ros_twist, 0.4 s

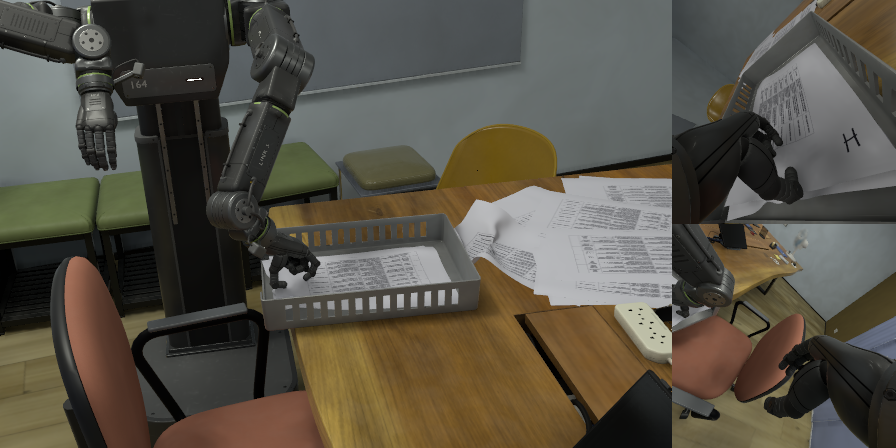R 440 -100 1020, 0 0 -100, 100 0 0, 39, tips 13 13 104, 18 65 105, 3 65 105, -10 66 102, -23 68 92. L 547 201 779, -1 2 -100, 33 -94 -2, 20, tips 14 -17 91, 14 -62 92, 6 -36 62, -8 -34 55, -18 -33 50. Camera 1834 106 1536, -89 12 -44, 16 99 -5

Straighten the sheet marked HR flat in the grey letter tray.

right_twist: {linear: {x: 0.000, y: 0.000, z: 0.000}, angular: {x: 0.00, y: 0.00, z: 0.00}}
right_gripper: {position: 0.040}
right_thumb: {thumb_x: 0.000, thumb_y: 0.000, thumb_z: 0.000}
right_index: {index_x: 0.000, index_y: 0.000, index_z: 0.000}
right_middle: {middle_x: 0.000, middle_y: 0.000, middle_z: 0.000}
right_ring: {ring_x: 0.000, ring_y: 0.000, ring_z: 0.000}
right_little: {little_x: 0.000, little_y: 0.000, little_z: 0.000}
left_twist: {linear: {x: 0.002, y: -0.006, z: -0.030}, angular: {x: 0.00, y: 0.00, z: 0.00}}
left_gripper: {position: 0.020}
left_thumb: {thumb_x: 0.000, thumb_y: 0.000, thumb_z: 0.000}
left_index: {index_x: 0.000, index_y: 0.000, index_z: 0.000}
left_middle: {middle_x: 0.000, middle_y: 0.000, middle_z: 0.000}
left_ring: {ring_x: 0.000, ring_y: 0.000, ring_z: 0.000}
left_little: {little_x: 0.000, little_y: 0.000, little_z: 0.000}
